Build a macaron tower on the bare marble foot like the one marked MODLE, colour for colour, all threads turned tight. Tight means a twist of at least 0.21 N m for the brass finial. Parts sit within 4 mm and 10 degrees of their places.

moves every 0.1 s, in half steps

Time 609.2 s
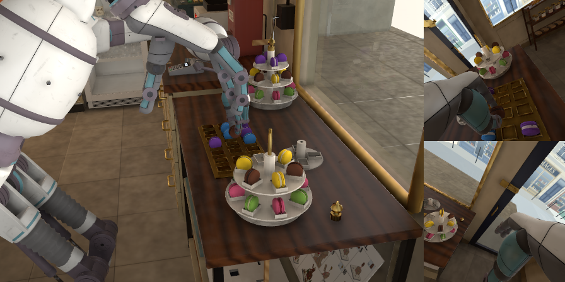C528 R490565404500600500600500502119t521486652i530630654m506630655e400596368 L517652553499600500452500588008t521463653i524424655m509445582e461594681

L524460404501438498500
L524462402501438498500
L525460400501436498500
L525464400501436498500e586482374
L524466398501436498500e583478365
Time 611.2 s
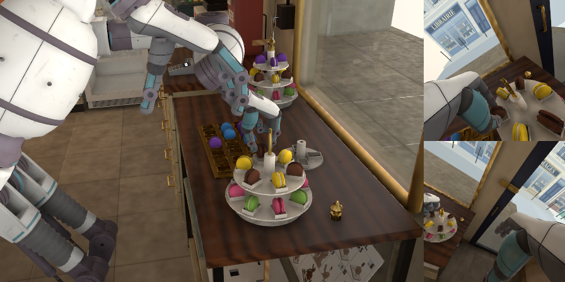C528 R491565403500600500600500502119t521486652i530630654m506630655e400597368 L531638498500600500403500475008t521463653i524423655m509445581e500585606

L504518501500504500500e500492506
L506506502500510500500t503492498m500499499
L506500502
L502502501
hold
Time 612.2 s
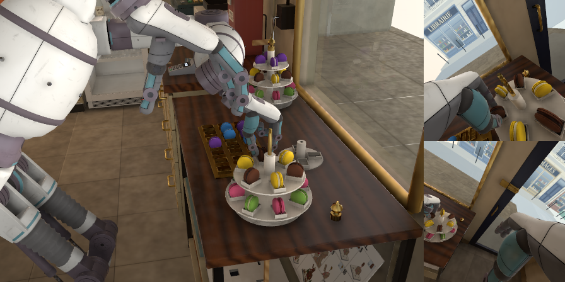C528 R491565404500600500600500502119t521486652i530630654m506630655e400597368 L532641498500600500402501479009t522463654i524423655m509444581e500584607

Lt501493498i501507498
Lt500497499i500503499
Lt500501500i500499500
hold
Lt500501500
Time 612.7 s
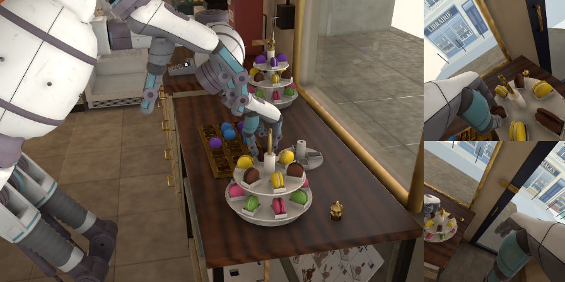C528 R491565404500600500600500502119t521486652i530630654m506630655e400597368 L532641498500600500402501479010t522464654i523422655m509444581e500584607

Lt500501500i500499500
Lt500502500i500498500
Lt500505500i499494500m500500502
Lt500507499i499492499m500501506
Lt500508499i499491499m500499505
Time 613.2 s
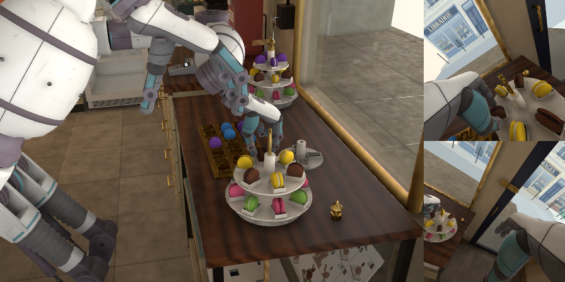C528 R491565403500600500600500502119t521486652i530630654m506630655e400597368 L532642498500600500402501479018t522469654i523416655m509445583e500584607

Lt500507500i499492500m500501507
Lt499504500m500501506
Li499498500
Lm500500503
hold
L500480500
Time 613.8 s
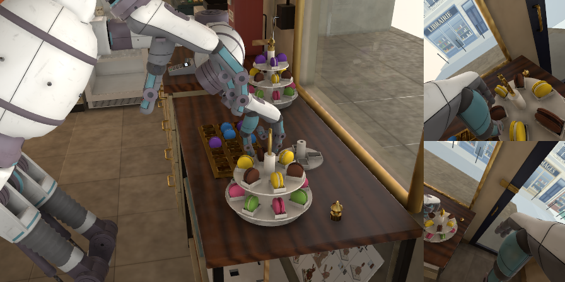C528 R491565403500600500600500502119t521486652i530630654m506630655e400597368 L532642498500600500402501479028t521475653i522408655m509446592e500584607

L500452500
L510436512494504500500e496470528
L524440533487508499500e490478560
L548474561479514499500e480510608
L566516585471518498500e467546637
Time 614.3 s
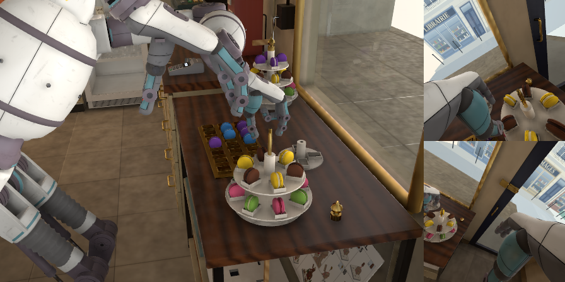C528 R490565403500600500600500502119t521486652i530630654m506630655e400597368 L536629503501600493401500484028t521475653i522408655m509446592e498580618

L578550598465520497500e452574659
L581558601463520497500e439580654
L579558601462522498500e432578641
L580554599461522500500e427570624
L579556596463520501500e432564600
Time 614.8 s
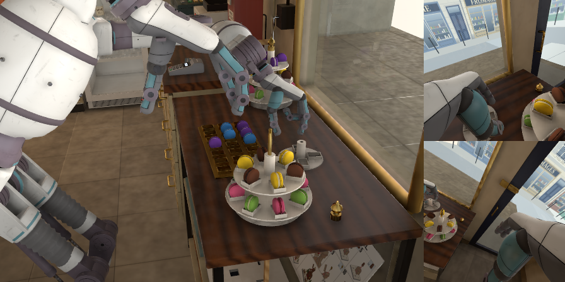C528 R491565404500600500600500502119t521486652i530630654m506630655e400597368 L556642526498593464400499502028t521475653i522408655m509446592e483598653

L575554590463518501500e441554576
L562548573469516503500
L548540554473512503500
L527524530483508500500
L510514512
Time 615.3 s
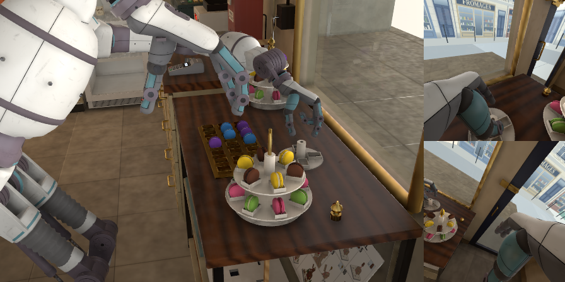C528 R491565404500600500600500502119t521486652i530630654m506630655e400597368 L569652542491582444401499515028t521475653i522408655m509446592e473608665

L501502503
hold
hold
L499518502
L496536505
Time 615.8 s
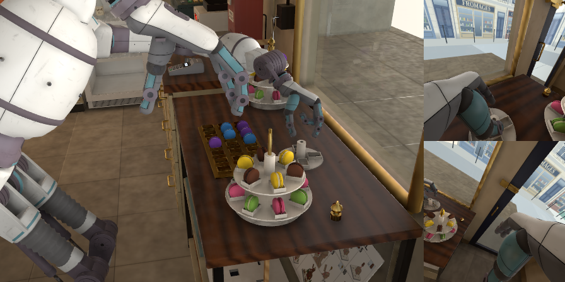C528 R491565403500600500600500502119t521486652i530630654m506630655e400597368 L569653542491582443401500516028t521475653i522408655m509446592e473609665

L494548504
L497544503
L500540500e499512497
L500534500
L500520500
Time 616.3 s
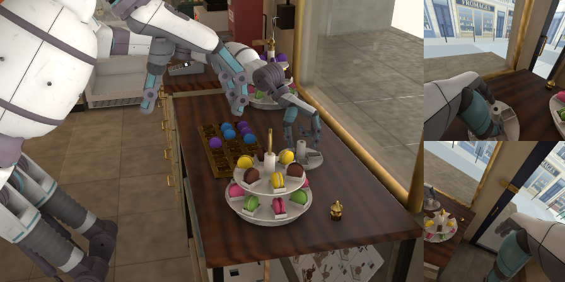C528 R491565404500600500600500502119t521486652i530630654m506630655e400596368 L568664543491582443401500516028t521475653i522408655m509446592e472613665

L500508500
hold
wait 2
Lt500497500i500504500
Lt500495500i501505500
Lt500495500i501506500
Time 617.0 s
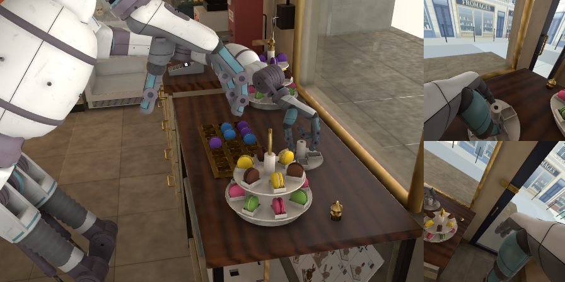C528 R491565403500600500600500502119t521486652i530630654m506630655e400596368 L568665543491582443401500516024t521473653i522411655m509446592e472614665

Lt500496500i501506500
Lt500496500i500505500
Lt500496500i500505500
Lt500496500i500505500
Lt500496500i501505500
